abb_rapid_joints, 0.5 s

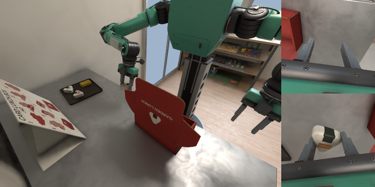R joints 66 40 -79 116 57 -88 71, 540 -137 131, 26 1 -97, -6 100 0, 54. L joints 63 87 -72 125 83 -69 37, 455 411 185, 20 -14 -97, 4 99 -13, 60. Torso joints 726. Base. Camera 940 350 570, -58 -54 -62, -68 73 0
T_ROB_R: MoveAbsJ [65.6,39.8,-79.3,116.3,56.7,-88.3,70.7], vmax, fine, tool0;
T_ROB_R: g_MoveTo 53.6;
T_ROB_L: MoveAbsJ [63.1,87.2,-72.2,124.8,82.9,-69.2,36.6], vmax, fine, tool0;
T_ROB_L: g_MoveTo 59.6;
Set_torso [726.3];
Set_base [0.0,0.0,0.0];

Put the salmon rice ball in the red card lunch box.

T_ROB_R: MoveAbsJ [68.0,22.3,-80.6,108.4,56.1,-94.4,79.9], vmax, fine, tool0;
T_ROB_R: g_MoveTo 52.5;
T_ROB_L: MoveAbsJ [63.1,87.3,-72.1,124.9,82.9,-69.2,36.5], vmax, fine, tool0;
